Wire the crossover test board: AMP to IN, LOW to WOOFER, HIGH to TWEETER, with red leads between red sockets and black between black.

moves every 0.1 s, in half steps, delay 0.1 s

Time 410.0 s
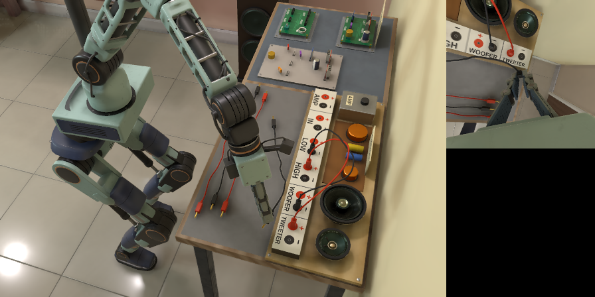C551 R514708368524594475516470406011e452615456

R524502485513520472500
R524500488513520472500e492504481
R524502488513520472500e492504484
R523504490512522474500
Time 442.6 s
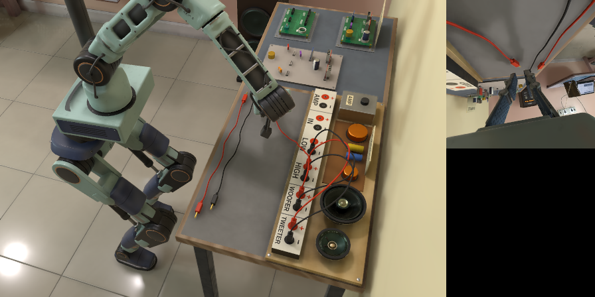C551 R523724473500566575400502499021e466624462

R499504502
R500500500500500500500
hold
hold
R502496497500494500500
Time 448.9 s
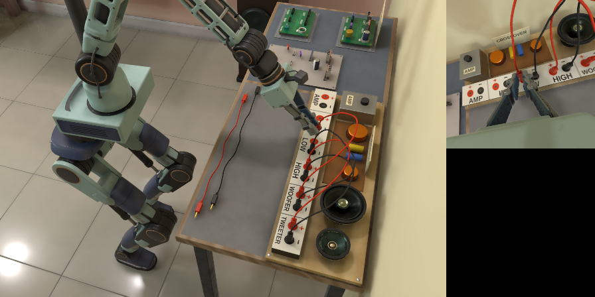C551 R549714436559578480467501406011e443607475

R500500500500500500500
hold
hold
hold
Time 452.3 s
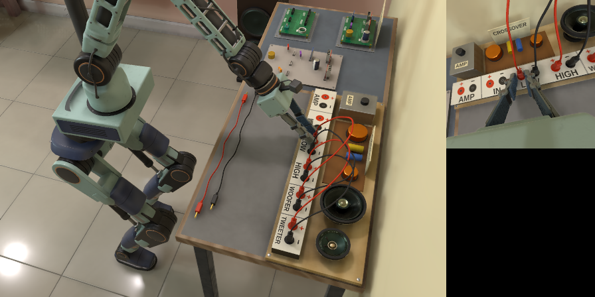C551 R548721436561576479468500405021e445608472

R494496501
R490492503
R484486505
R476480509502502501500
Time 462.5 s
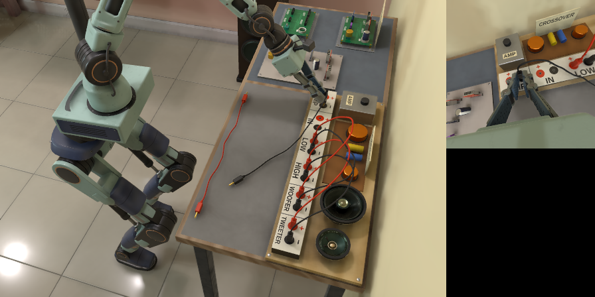C551 R560718471561577479468500405011e449612500

hold
R500516500
R500524500
R497530500
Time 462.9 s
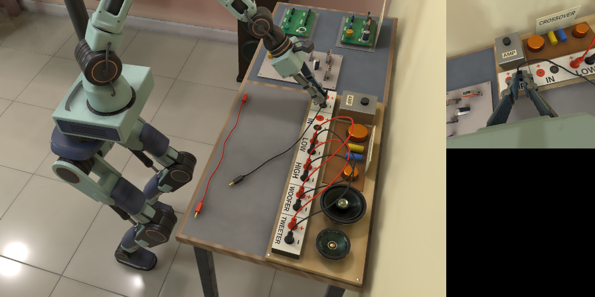C551 R560719471561576479468500405011e450613500

R496530502
R493540502
R493546502
R493542502
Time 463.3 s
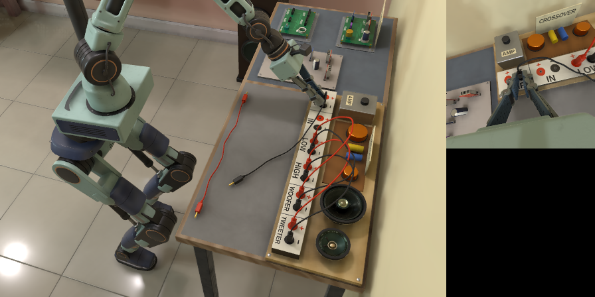C551 R560721471563574479467501405011e451613502

hold
R496526502
R499514502
R500506500
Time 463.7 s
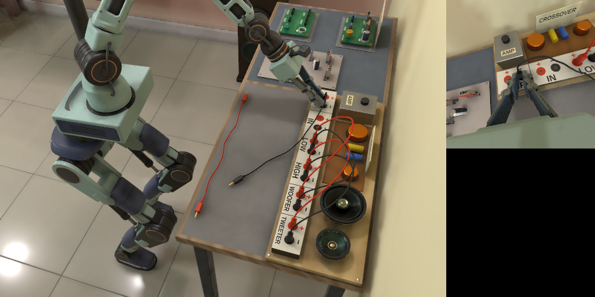C551 R560722471564574479467501405011e451614502

R501500498
R500498500
hold
hold
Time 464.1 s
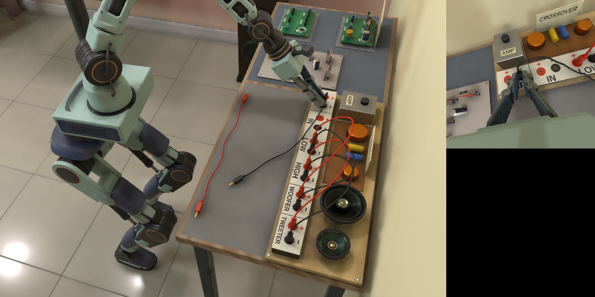C551 R560722471561576479468500405011e451613500

R500498500500500500510
R500498500500500500509
hold
R500500500
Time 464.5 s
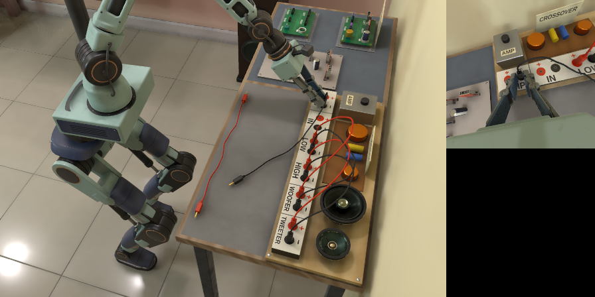C551 R560721471561576479468500405021e451613500

R497500500
R494496501
R489490504
R482486507
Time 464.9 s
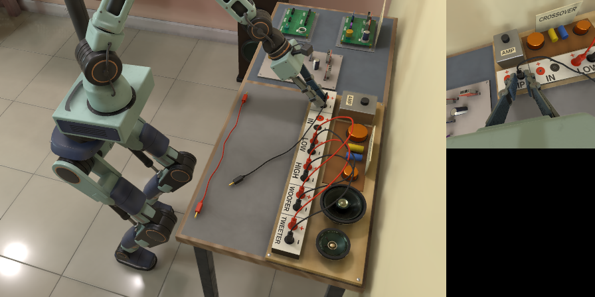C551 R559721471561576479468500405021e450613500

R474478508499498504500
R465470506498494513500
R458464499496490522500
R453460482496488529500
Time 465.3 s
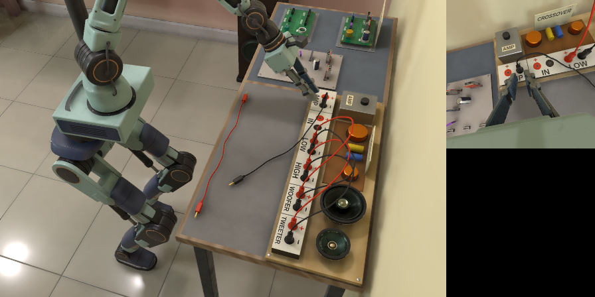C551 R553715472557580480471497404021e444609500

R451460466496486535500
R450462457495484536500
R452466454495484536500
R453470450495484536500
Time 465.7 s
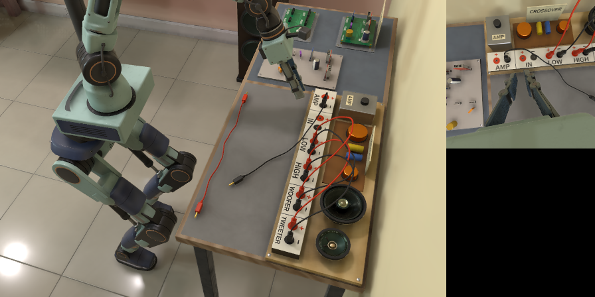C551 R542707465537591482483488402021e438605491

R454476445495484536500
R456484445495484536500
R456490442495484536500
R457496440495486536500
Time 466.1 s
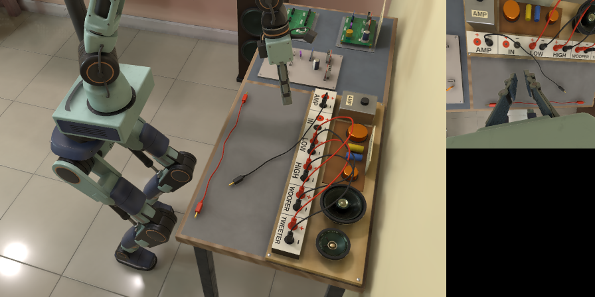C551 R532701453514597482500482402021e440606486

R457502438495486536500
R460510437495484536500
R461516438495484534500
R463522440495486534500e552532494
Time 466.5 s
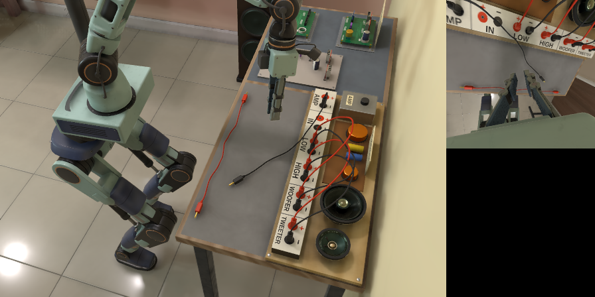C551 R523702440490597479517481403021e449610483

R463526440494484535500
R464528441494484535500
R464532441494486535500
R463536442494484535500
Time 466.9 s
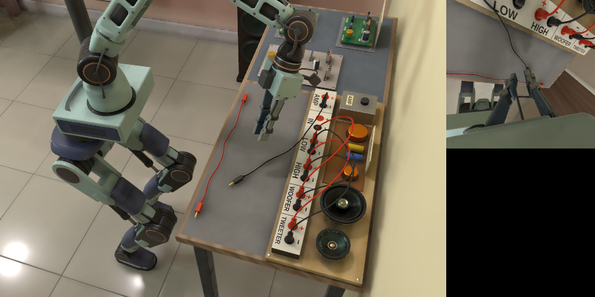C551 R515708426468591473533484407021e460617481

R464540448496484535500
R466544455496484535500
R472548467494484535500
R479548482494484535500
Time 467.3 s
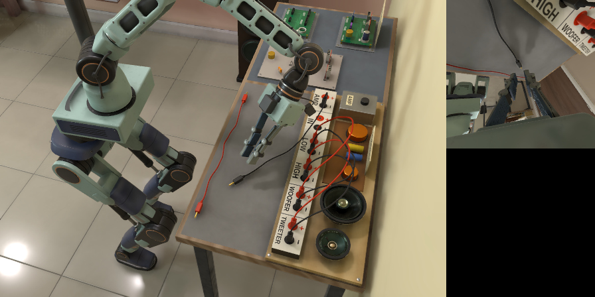C551 R507717415448578465547492412021e471627478

R484540491494486531500
R489530494496488522500
R494516498498494513500
hold
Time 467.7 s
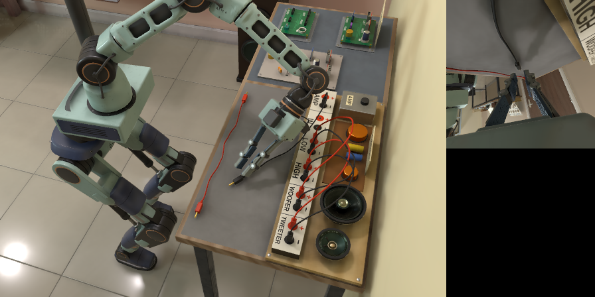C551 R504725413437565457556499417021e479637479

hold
R500500500
hold
R500506500500498500500
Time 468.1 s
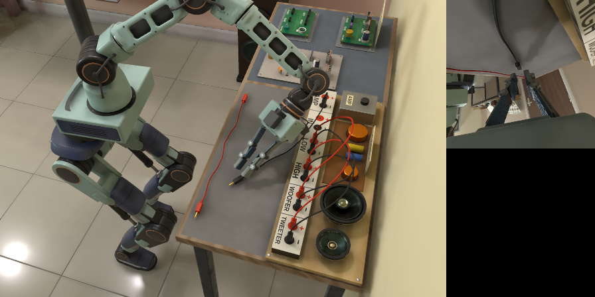C551 R504725413437564457556500417021e480639479

R497514500
R493522500
R491524496
R492524494
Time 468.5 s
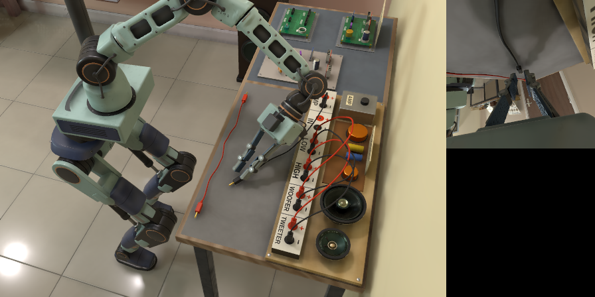C551 R503729413437564456557500418021e480640479

R494522495
R497516498
R498506499
hold
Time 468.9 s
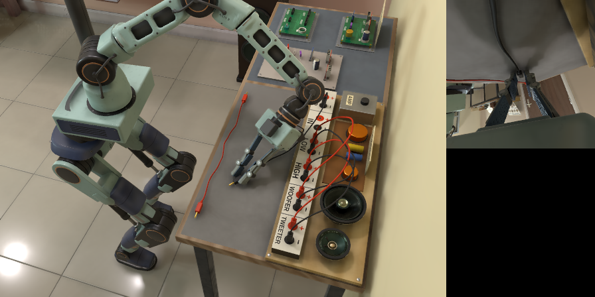C551 R502732412437564456557500418020e481641479

hold
R498506499501500498490
R498506499501500498490
R498506499502500501490
R500504500502500501487
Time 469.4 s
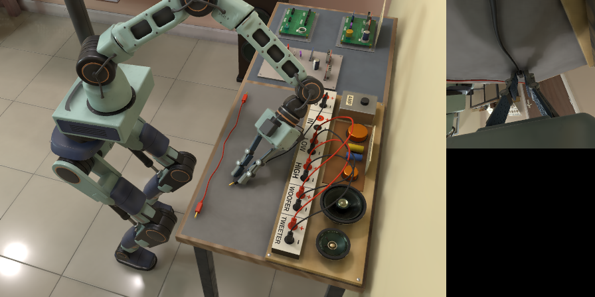C551 R502732412437565456557499418013e481641479

hold
hold
R500500500
R500490500
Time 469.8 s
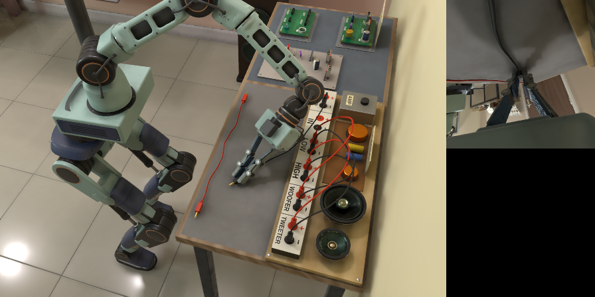C551 R502732412437564456557500418011e481641479

R500474500501502496500
R500458500500504490500
R505444504503508482500
R513434510504512475500
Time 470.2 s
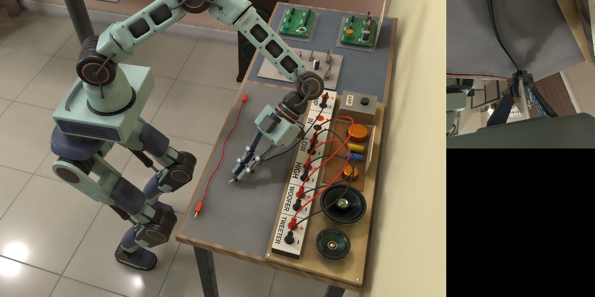C551 R502727412439567457556498417011e478636479

R521426516503514472500
R530416523504514471500
R538412529504514471500
R539414532504514471500
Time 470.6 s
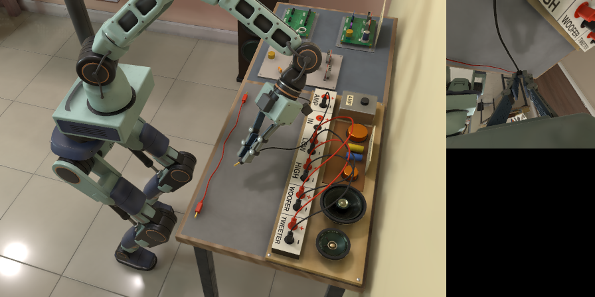C551 R506711416451580465546490412011e468624478

R540418533504514471500
R543420532504514471500e468474509
R545422536504514471500e473478510
R546426539504512471500e472480507
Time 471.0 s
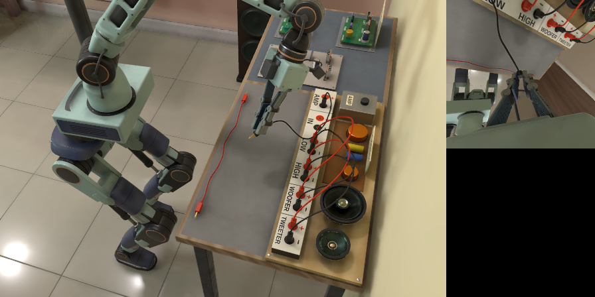C551 R515692423467590472534484407011e460617478

R548432543504512471500
R552440547504514471500
R556450555503514470500
R558464559503514470500
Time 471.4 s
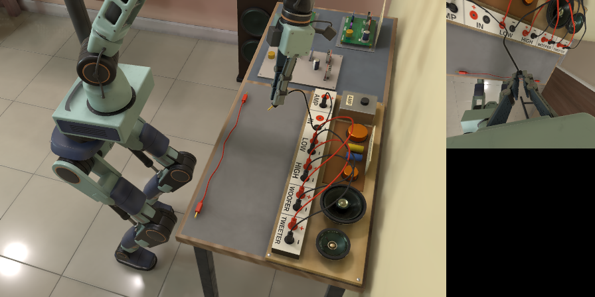C551 R526677432485596478520481404011e455613480

R560482563506514469500
R563504562506512469500
R560528553504512471500
R553550540503514470500
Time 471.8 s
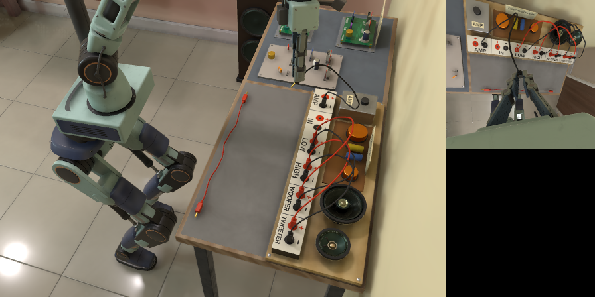C551 R539673446505598481506481402011e451611483

R545572524504514468500
R532586507504512468500
R524592495504512468500
R519592492506512469500
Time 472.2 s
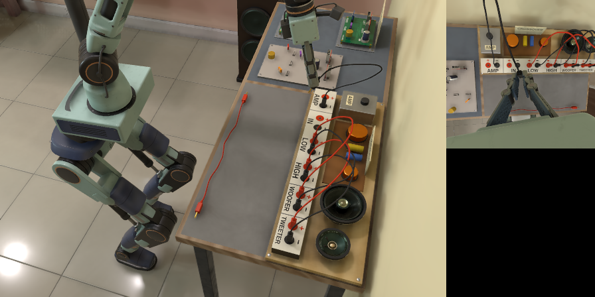C551 R549687452525595482491484402011e447609486

R516582489506512469500
R514574488504514468500
R508564493503514470500
R501552496503512470500
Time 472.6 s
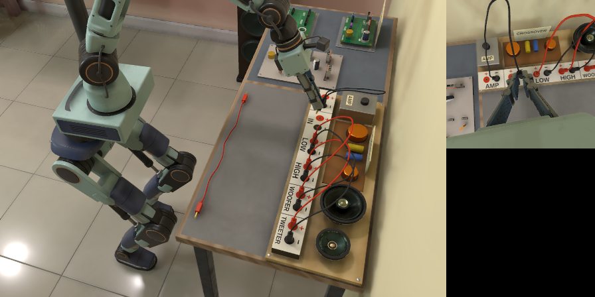C551 R553705450545587482478492403011e445608486

R497540498503510472500
R494526498502508481500
R496516499503506490500
hold
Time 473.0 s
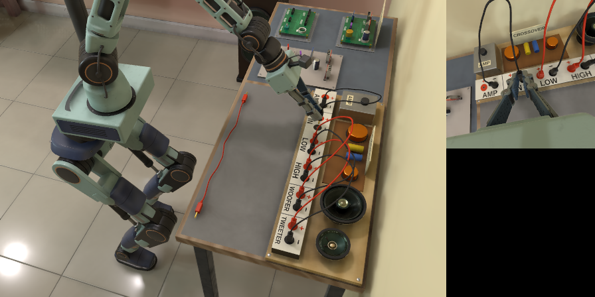C551 R553714449560577480469499405011e445607485

R498500499500500500500
hold
R500500500
hold
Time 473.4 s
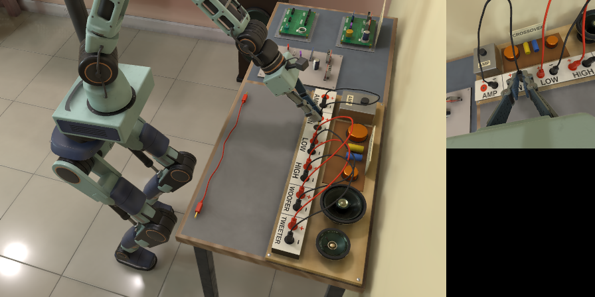C551 R553715449561576480468500405011e444607484

hold
R498506499
R497510498
R498512499
R500512500
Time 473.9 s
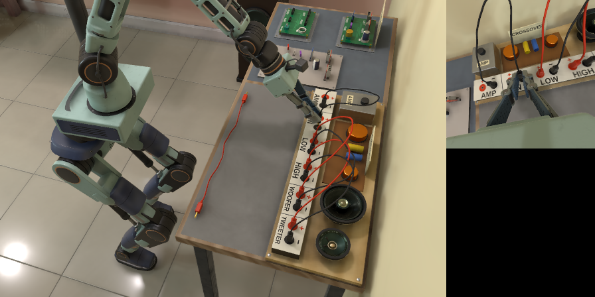C551 R553716449561577480468500405011e445608484

R499514502
R499514502
R498510499
hold
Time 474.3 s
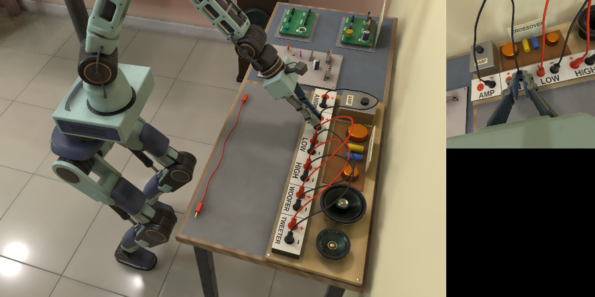C551 R553719449561576479468500405011e446608483

hold
R500514500
R500524500
R497530500
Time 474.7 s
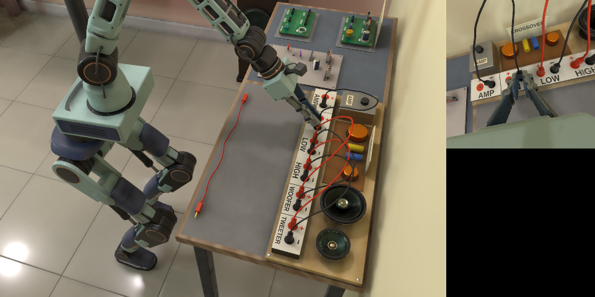C551 R553719449562576480468500405011e447608483

R494530501
R493538502
R492544504
R490540503
